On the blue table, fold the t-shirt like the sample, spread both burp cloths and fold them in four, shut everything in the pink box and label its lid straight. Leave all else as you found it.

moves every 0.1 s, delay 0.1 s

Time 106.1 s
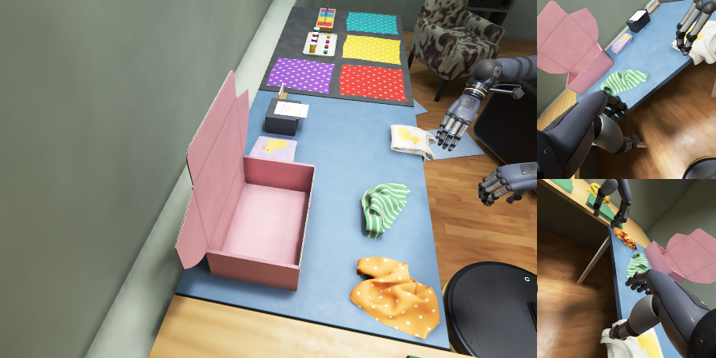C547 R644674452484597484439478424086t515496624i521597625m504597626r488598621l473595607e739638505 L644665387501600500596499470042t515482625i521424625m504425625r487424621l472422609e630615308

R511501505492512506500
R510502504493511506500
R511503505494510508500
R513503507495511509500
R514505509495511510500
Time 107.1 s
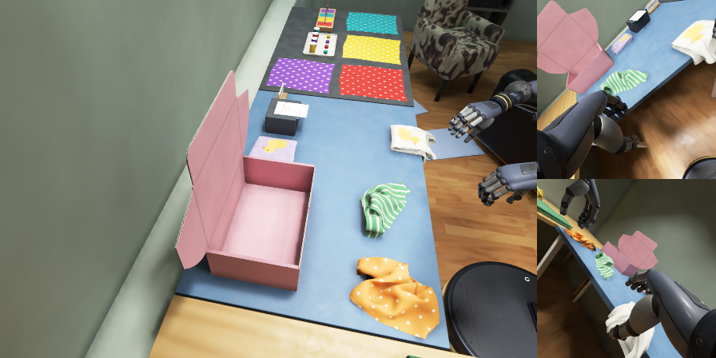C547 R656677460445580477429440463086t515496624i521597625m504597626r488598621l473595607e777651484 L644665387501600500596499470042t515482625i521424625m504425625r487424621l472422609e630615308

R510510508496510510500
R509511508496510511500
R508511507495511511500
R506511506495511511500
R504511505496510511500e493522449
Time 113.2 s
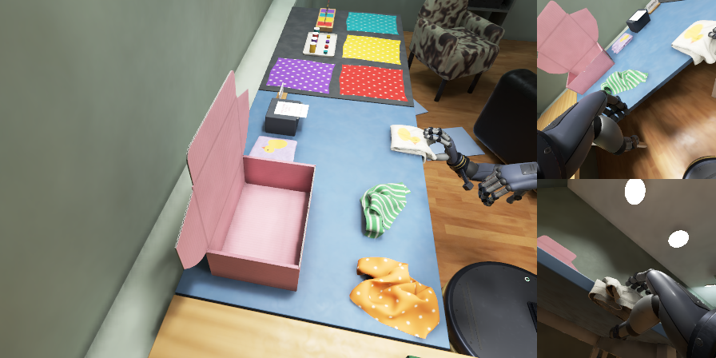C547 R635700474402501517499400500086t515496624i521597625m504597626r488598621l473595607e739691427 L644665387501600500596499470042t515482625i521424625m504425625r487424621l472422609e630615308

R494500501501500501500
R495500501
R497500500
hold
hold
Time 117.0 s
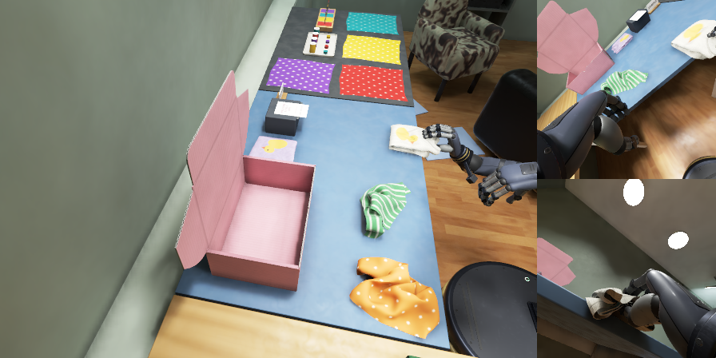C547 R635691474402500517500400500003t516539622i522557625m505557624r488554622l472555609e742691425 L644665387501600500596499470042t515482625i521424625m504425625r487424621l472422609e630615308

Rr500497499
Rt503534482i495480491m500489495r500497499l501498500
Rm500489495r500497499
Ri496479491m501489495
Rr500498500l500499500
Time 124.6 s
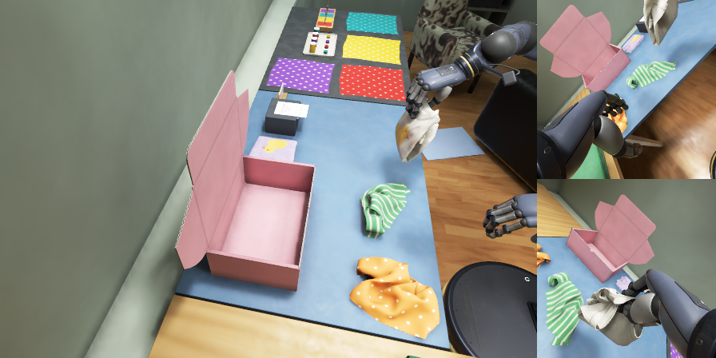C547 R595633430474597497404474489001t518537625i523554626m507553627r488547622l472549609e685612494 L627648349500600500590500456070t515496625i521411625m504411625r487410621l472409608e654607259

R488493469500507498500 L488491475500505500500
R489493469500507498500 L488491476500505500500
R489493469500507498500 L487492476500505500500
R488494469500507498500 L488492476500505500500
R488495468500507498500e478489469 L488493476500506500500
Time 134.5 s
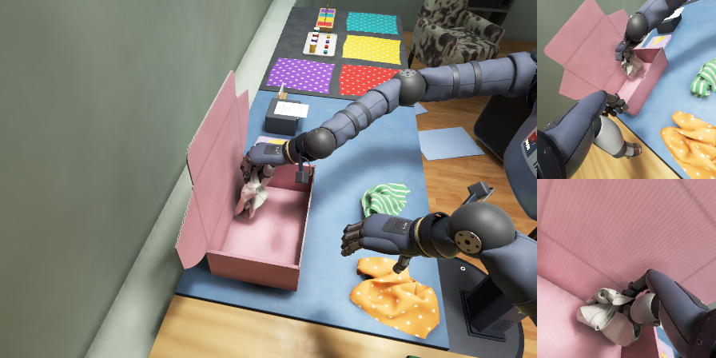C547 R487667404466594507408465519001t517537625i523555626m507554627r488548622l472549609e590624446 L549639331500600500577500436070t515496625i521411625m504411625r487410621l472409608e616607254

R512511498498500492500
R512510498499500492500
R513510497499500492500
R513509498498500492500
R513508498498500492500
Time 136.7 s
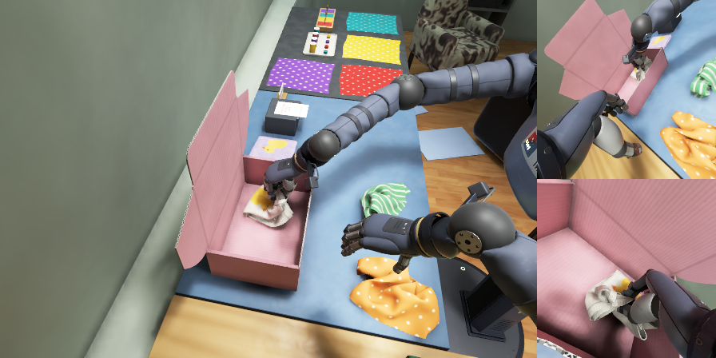C547 R506682401500600501401500516001t517537625i523554626m507553627r488548622l472549609e592629449 L549639331500600500577500436070t515496625i521411625m504411625r487410621l472409608e616607254

R501505501500496500500
R501505501500496500500e500499504
R501506502500496500500
R501505502500496500500
R502506501500496500500
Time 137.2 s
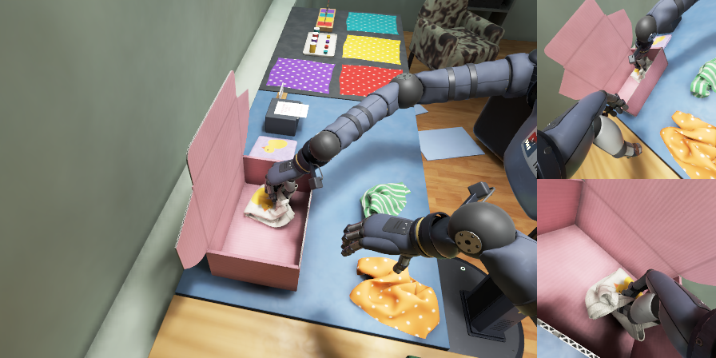C547 R506685402499600500400499509001t518537625i523554626m507553627r488548622l472549609e593630453 L549639331500600500577500436070t515496625i521411625m504411625r487410621l472409608e616607254

R501505501500496500500
R500504501
hold
hold
hold
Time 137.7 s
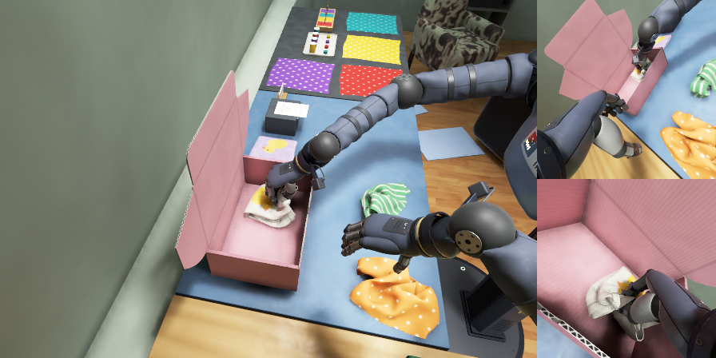C547 R507687402499600500400499503001t518537625i523554626m507553627r488548622l472549609e593631454 L550639331500600500577500436070t515496625i521411625m504411625r487410621l472409608e616607254

hold
Rt503539479
R500500500t502533483i497481491m498489494r499502500l499503501
R499500500t499514493i498496497m497501497r500508500l498510501
Rt498492499i500512499m498512499r500518500l499521501
R499500500t499484500i502516500m499516499r500518500l501521499
R499499500t499482501i501516499m499516499r500512499
R498499500t500489501i500508500m500508500r500509500
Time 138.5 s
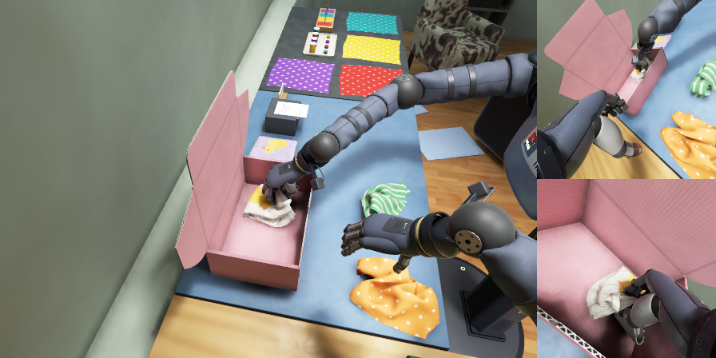C547 R506687402499600500400499504018t515531624i521565625m504564625r487563622l471568610e593631453 L549639331500600500577500436070t515496625i521411625m504411625r487410621l472409608e616607254

Rt500497500i500502500r500505500
R499500500t500501500i500499500
R499500500m500499500
R499500500
hold
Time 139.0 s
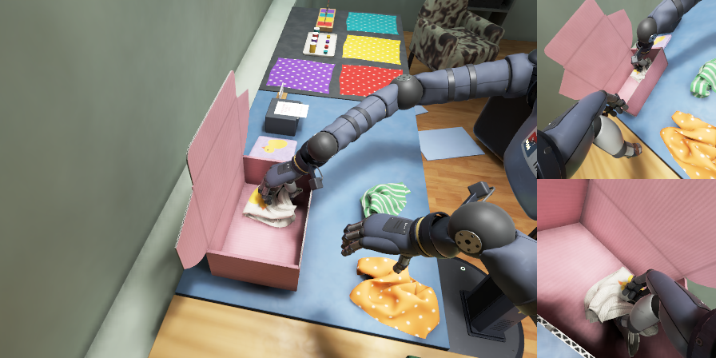C547 R505687402499600500400499504035t515522624i521572625m504572625r487571622l472574609e593631453 L549639331500600500577500436070t515496625i521411625m504411625r487410621l472409608e616607254

hold
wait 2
R499494500500499501500
R498487500500499502500
R497484501500500503500
R497485502500500503500
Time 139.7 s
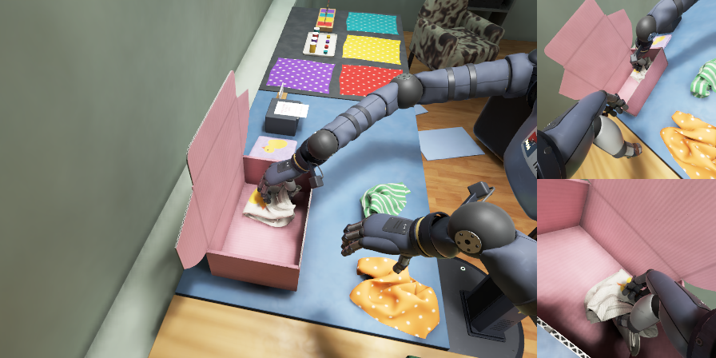C547 R505684402498600500400498503034t515522624i521572625m504571625r487572622l472574609e593630453 L549639331500600500577500436070t515496625i521411625m504411625r487410621l472409608e616607254

R496485502
R496485502500501501500
R496485501
R496485501500501501500
R496485501
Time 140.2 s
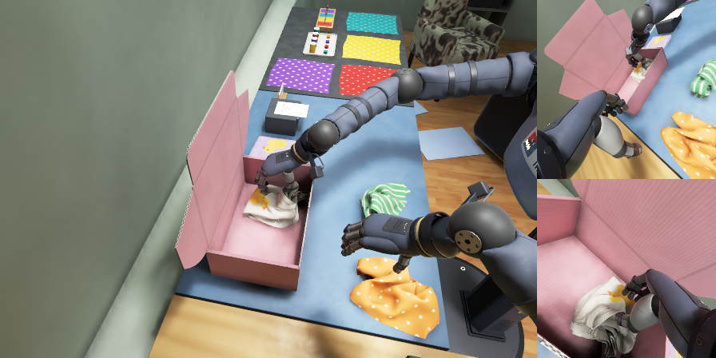C547 R503676403495600500400495503034t515522624i521572625m504571625r487572622l472574609e592627454 L549639331500600500577500436070t515496625i521411625m504411625r487410621l472409608e616607254

R496486501500501500500
R495486501500502500500
R495486500
R497491500
hold
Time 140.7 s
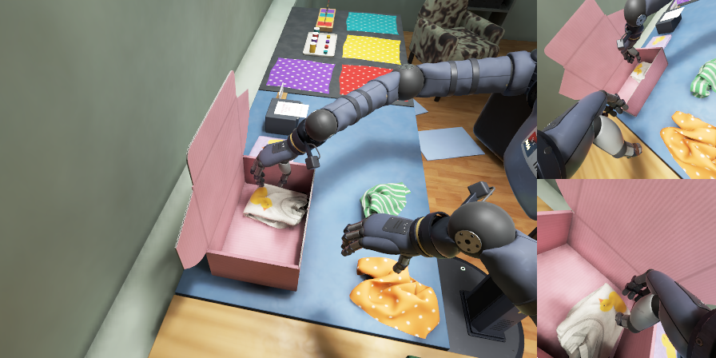C547 R500668403494600500400494506034t515522624i521572625m504571625r487572622l472574609e591623453 L549639331500600500577500436070t515496625i521411625m504411625r487410621l472409608e616607254

hold
hold
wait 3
R501506500500503500500t500492500i500508500m500508500r500508500l500508500
R501513499500506499500t500489500i500511500m500511500r500511500l501509500e499501493
R501516498500507497500
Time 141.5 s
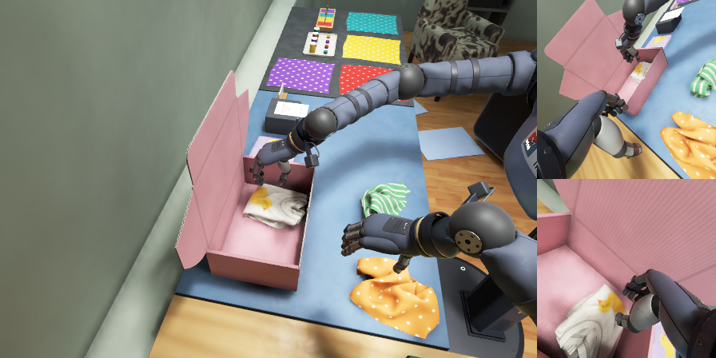C547 R500669403494600500400494507038t515521624i521573625m504573625r487574622l472576609e591623452 L549639331500600500577500436070t515496625i521411625m504411625r487410621l472409608e616607254

R500515499500508497500l500504500
R501516498500508498500
R501516499500507498500
R501515499500505498500l500501500
R501516500500504499500
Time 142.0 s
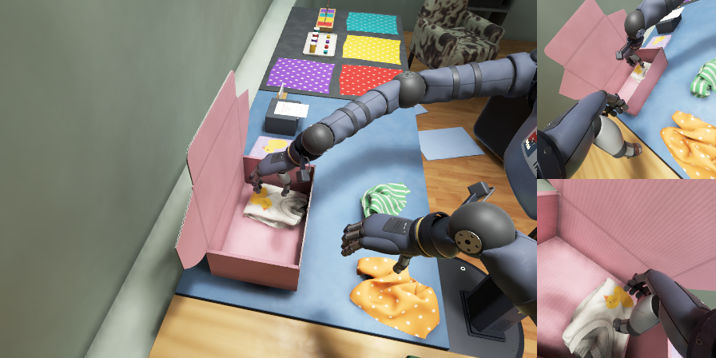C547 R500678402499600501402498521056t515511624i521582625m504582625r487582622l472584609e591625445 L549639331500600500577500436070t515496625i521411625m504411625r487410621l472409608e616607254

R501516499
R501515500500502500500
R501515500
R501515499500501500500
R500509500
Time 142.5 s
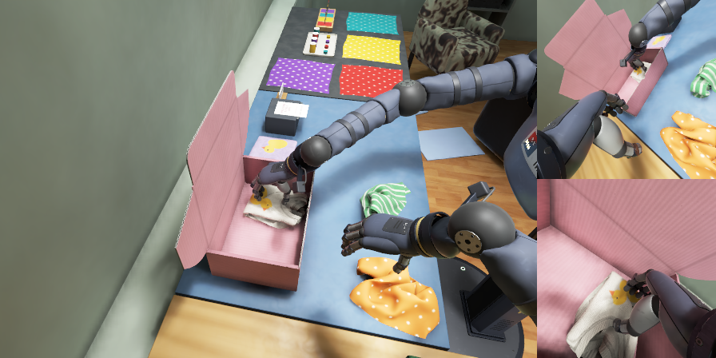C547 R501686402500600500403500526056t515511624i521582625m504582625r487582622l472585609e591629442 L549639331500600500577500436070t515496625i521411625m504411625r487410621l472409608e616607254

R500503500
hold
hold
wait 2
R500501501
R500502501
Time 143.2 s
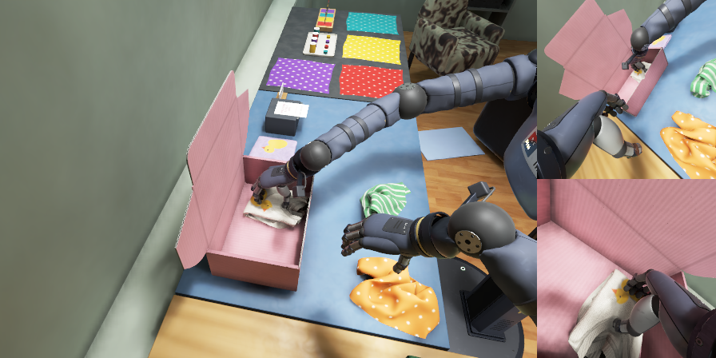C547 R501689402500600501404500526056t515511624i521582625m504582625r487582622l472585609e592630441 L549639331500600500577500436070t515496625i521411625m504411625r487410621l472409608e616607254

R500502500
R500502500
hold
hold
R500501500
hold
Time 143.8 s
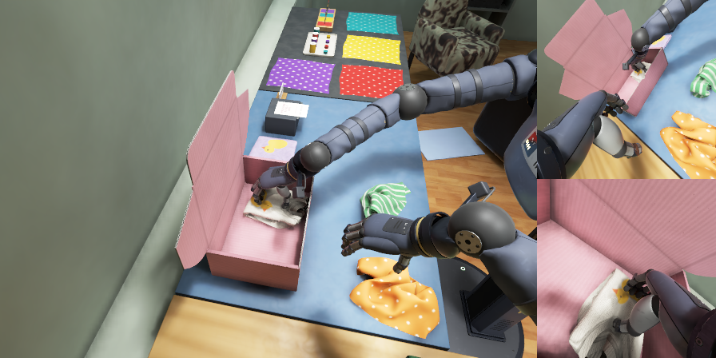C547 R501690402500600501404500526056t515511624i521582625m504582625r487582622l472585609e592630441 L549639331500600500577500436070t515496625i521411625m504411625r487410621l472409608e616607254

hold
Rt500501500
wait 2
R498501500499498500500
R497501499499496500500
R496501498500494500500
R495501498500494500500
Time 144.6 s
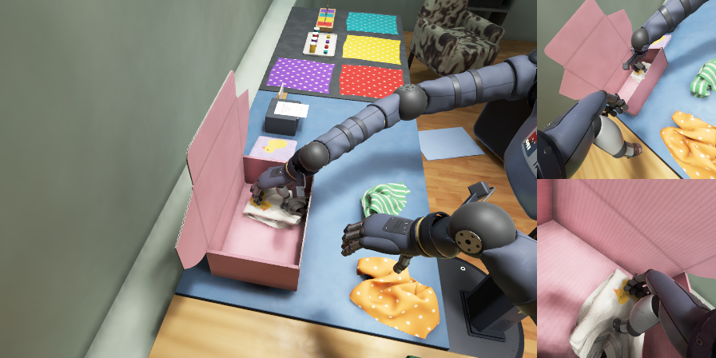C547 R500690402500600500403500524056t515511624i521582625m504582625r487582622l472585609e592631440 L550639331500600500577500436070t515496625i521411625m504411625r487410621l472409608e616607254

R495500498500494500500
R495500498500493500500
R495501498499493501500
R496501499500494501500
R498501500500497500500
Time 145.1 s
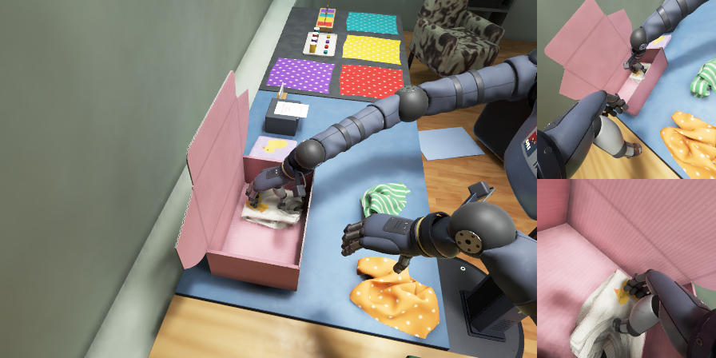C547 R498690401500600500401500511056t515511624i521582625m504582625r487582622l472585609e592630438 L550639331500600500577500436070t515496625i521411625m504411625r487410621l472409608e616607254

hold
hold
hold
R500489500i500500501
R500478500
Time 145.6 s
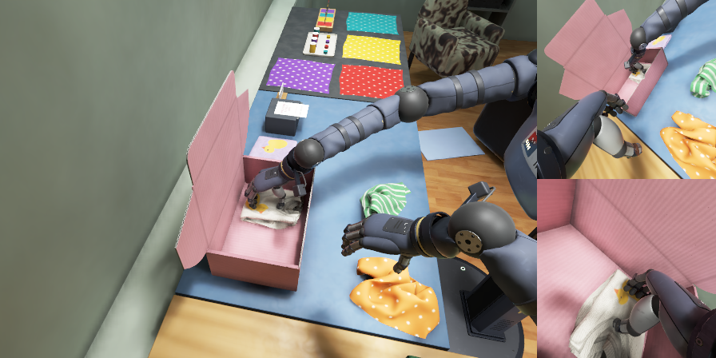C547 R497690401500600500400500509056t515511624i521582625m504582625r487582622l472585609e592630438 L550639331500600500577500436070t515496625i521411625m504411625r487410621l472409608e616607254

R500473500500499500500e495482509
R500474500
R501474500i500500499
R502474500
R502474500
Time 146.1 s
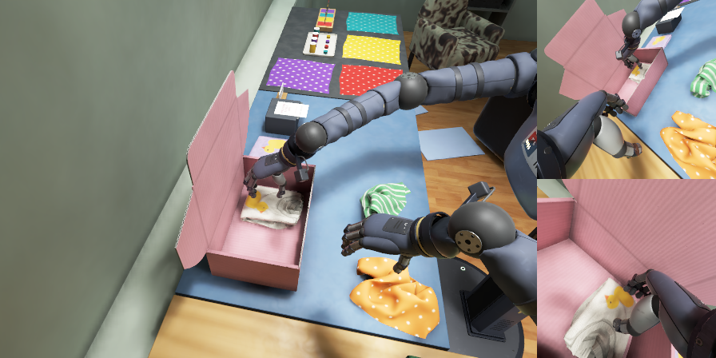C547 R497676400499600500400500508056t515512624i521582625m504582625r487582622l472585609e590623442 L549639331500600500577500436070t515496625i521411625m504411625r487410621l472409608e616607254

R504475499
R506474499e498484509
R508474500e498482511
R510474500
R510477500
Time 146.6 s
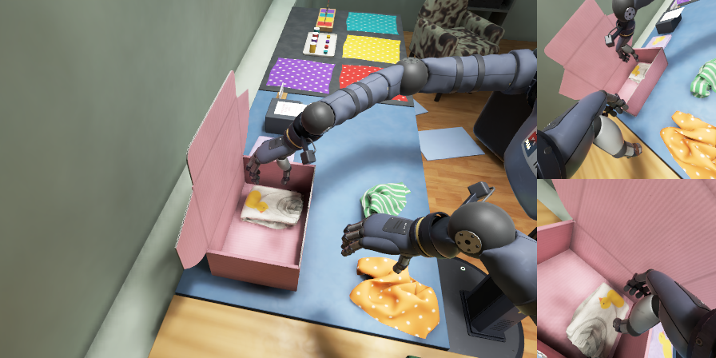C547 R500662400499600500400499508056t515512624i521582625m504582625r487582622l472585609e589616447 L549639331500600500577500436070t515496625i521411625m504411625r487410621l472409608e616607254

R506486499
hold
hold
hold
hold
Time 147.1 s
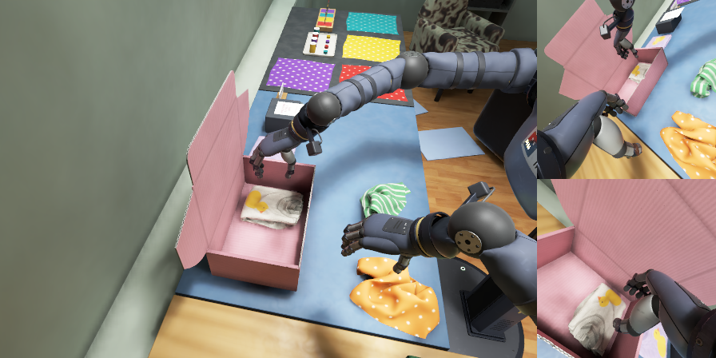C547 R502657400500600500400500508056t515512624i521582625m504582625r487582622l472585609e590613450 L549639331500600500577500436070t515496625i521411625m504411625r487410621l472409608e616607254

hold
B496500500
B483500500
B467500500
B457500500
B456500501
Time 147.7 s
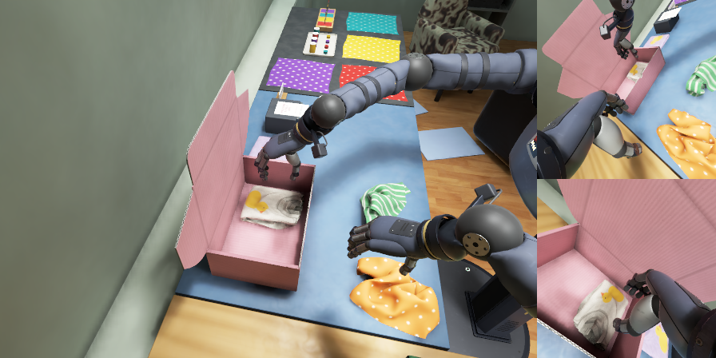C547 R508658399501600500400501508056t515512624i521582625m504582625r487582622l472585609e597613449 L554640330501600500577499436070t515496625i521411625m504411625r487410621l472409608e623607252

B463500501
B477500500
hold
hold
hold
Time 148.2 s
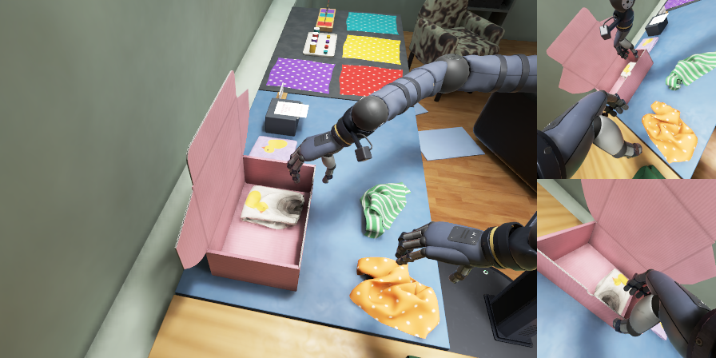C547 R525656395499600500400499508056t515512624i521582625m504582625r487582622l472585609e612613446 L573639326499600500577501436070t515496625i521411625m504411625r487410621l472409608e639607249

hold
hold
hold
hold
hold
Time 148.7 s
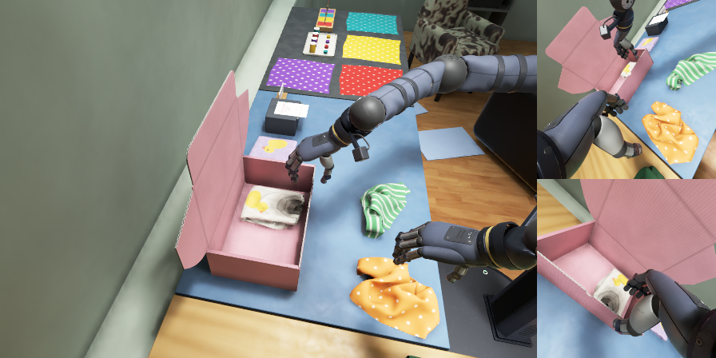C547 R525657395500600500400500508056t515512624i521582625m504582625r487582622l472585609e612613446 L572639327500600500577500436070t515496625i521411625m504411625r487410621l472409608e639607249

hold
hold
R511499515500498500500t500505500i500491500m500492500r500495500l500491500 L503504509t500492500i500509500m500509500r500509500l500511501
R521499531500495500500i500490500m500490500l500490500 L505509518500499500500t500488500i500513500m500512500r500512500l500514501
R526500538500494500500t500505500i500495500m500495500r500495500l500495500 L506510523t500489500i500512500m500512500r500512500l500512500
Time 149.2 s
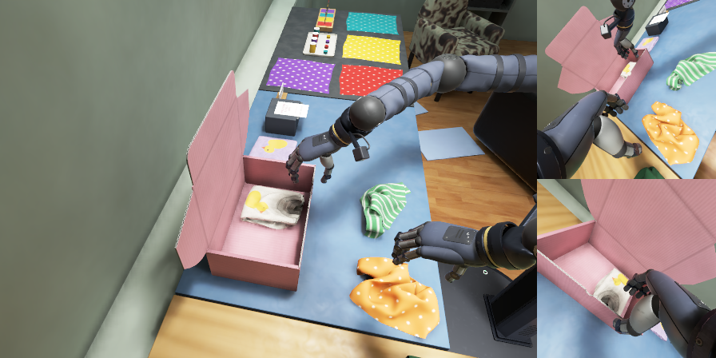C547 R526657397500600500400500506053t515513624i521580625m504581625r487581622l473583609e612613449 L572640328500600500577500436066t515494625i521413625m504413625r487413622l472412609e638607250

R527499536500494500500t500504500i500497500m500497500r500495500l500497500 L506510524500499500500t500490500i500505500m500506500r500505500l500503500
R528499532500494499500t500504500r500495500e519500545 L506511521500499500500t500497500i500505500m500505500r500505500l500503500
R529500529500494499500t500504500m500498500 L506511520500499500500t500497500m500504500r500504500
R529500527500494499500t500508499i500496500m500498500 L506511520500499500500t500498499i500501500m500501500
R529500526500494499500t500502500i500499500m500499500 L506511521t501485497i500507499m500503499
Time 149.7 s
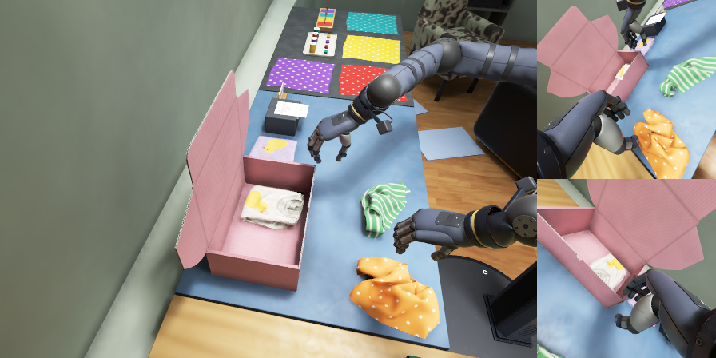C547 R541656416499600500400499495038t515520624i521573625m504573625r487573622l472575609e622615475 L575646340500600500578500438040t515482625i521427625m504427625r487426622l472425609e631608253

R529500524500494499500 L506511522500499500500t500496499i500502500m500501500
R529500521500494499500i500502500 L505512521t500488498i500507499m500504500
R529500518500494499500 L505512520500499500500t499506502i500497501m500499501
R529500516500494499500t500499500 L506512520500499500500
R529500514500494500500 L506512520500499500500e484503514
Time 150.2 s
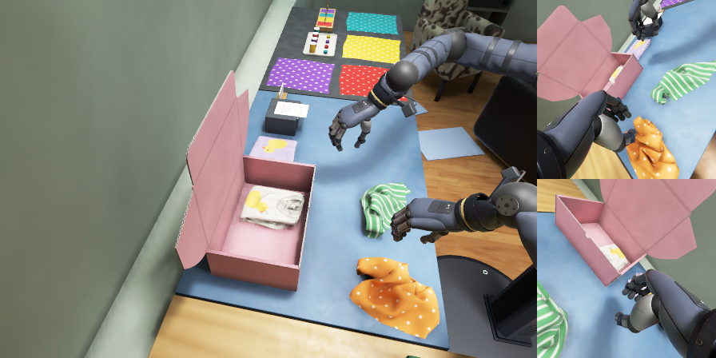C547 R556656428499600500401499484035t515522624i521572625m504572625r487573622l472575609e634616492 L578652351500600500579500439025t515471623i521432625m504430625r487427622l472425609e622610259

R529500511500493500500 L505512520500499500500t500503500e484502514
R529501509500492499500 L505512520500499501500
R530504507500492499500 L505513520
R531507506500491500500e525499517 L505513520
R532510505500491500500 L505513520
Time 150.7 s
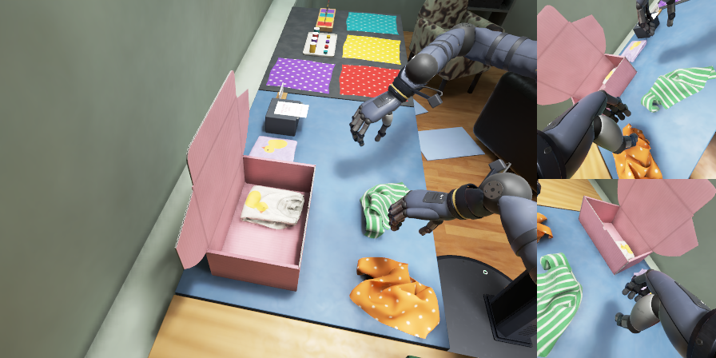C547 R572657434499600500404500471036t515521624i521573625m504572625r487573622l472575609e647617503 L581659362500600500580500441036t515478624i521428626m504428625r487427622l472425609e613613267

R533512504500491499500 L505513520
R535515502500491499500 L504513520
R535517500500491499500 L504514520
R536518499500490500500 L504514520
R536519497500490500500 L504514520
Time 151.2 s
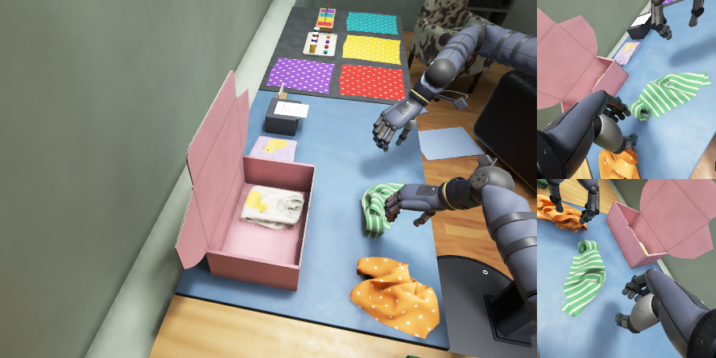C547 R591664435500600500411500455036t515521624i521573625m504572625r487573622l472575609e661618511 L583666373500600500580500441036t515478624i521428626m504428625r487427622l472425609e605618277

R534518495500492499500 L504513519e490508517
R521511496500495499500 L502508512e493502511
R507504498 L501503504
hold
hold
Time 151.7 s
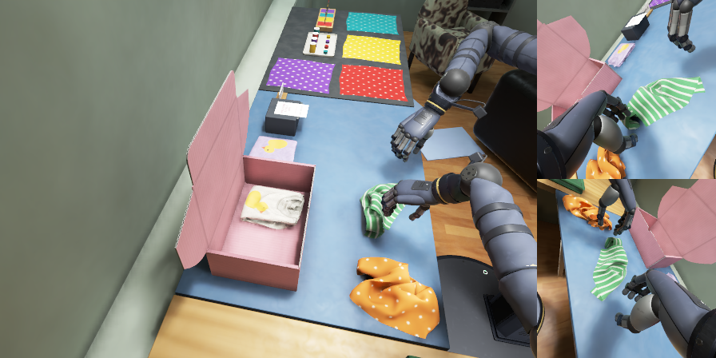C547 R604671434500600500417500445036t515521624i521573625m504572625r487573622l472575609e670620514 L584672381500600500580500441036t515478624i521428626m504428625r487427622l472425609e601621285

hold
hold
R499502498t500503500i500499500r500498500l500498500 L499501502500506500500t500497500i500503500m500501500r500502500l500502500
R498503496t501511498i500495499m500497499 L498503504500512500500t501492499i500506499m500502500
R497504495t500504500i500499500m500499500 L498504505500514500500t500497499i500503499
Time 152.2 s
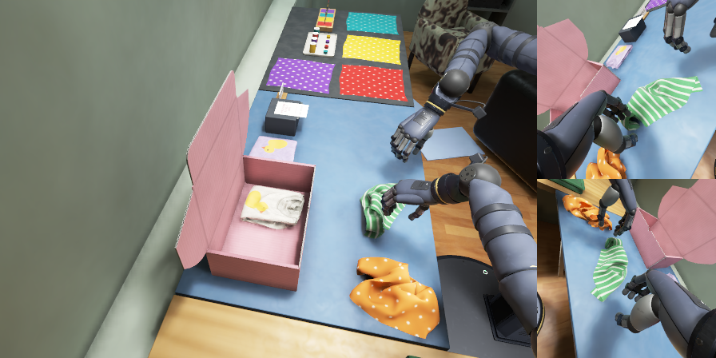C547 R604672433500600500417500445034t515523624i521572625m504572625r487572622l472574609e669621513 L584672381500600500577500436033t515477624i521430626m504428625r487428622l472426609e601621284

R497504495499500500500t501511497i500494499m500496499 L498504505501515500500t500501500i500499500
R497505495t499495501i500501501m500500501 L499504505501515500500
R497505495 L499505504500514499500
R498506495 L499506504500514500500
R498506495e494499498 L499506505500515500500t500501500
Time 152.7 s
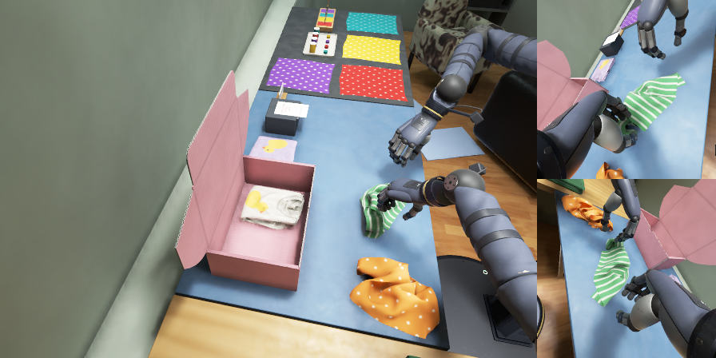C547 R602674431500600499417500445030t515525624i521570626m504570625r487571622l472573609e666623512 L583674384500600500556500417031t515476624i521430626m504429625r487429621l472427609e602621283

R497506495e493500497 L499506505500514500500
R497506495 L499505505501514500500
R497507496 L500506504501515500500
R497507496 L500507504500514500500
R497507495 L500507504500514500500
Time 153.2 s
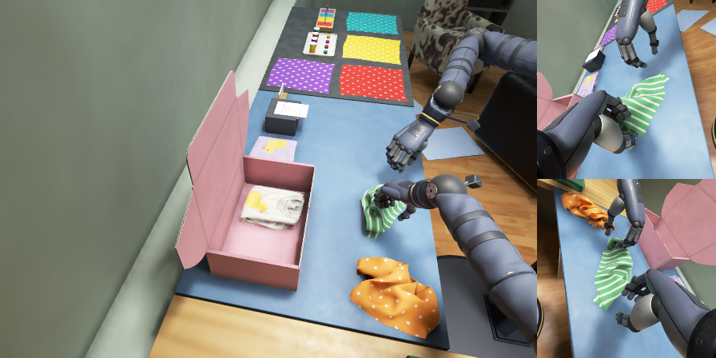C547 R601678428500600500417500445031t515524624i521570626m504570626r487571622l472573609e663624511 L583678386500600500531500405032t515477624i521430626m504430625r487429621l472427609e601620284

R497507495 L500507504500515500500
R497507496 L501508503500515500500
R497508496 L501509503500514500500
R497509496 L500509503500514500500e496502509
R497510495 L500509504500514500500
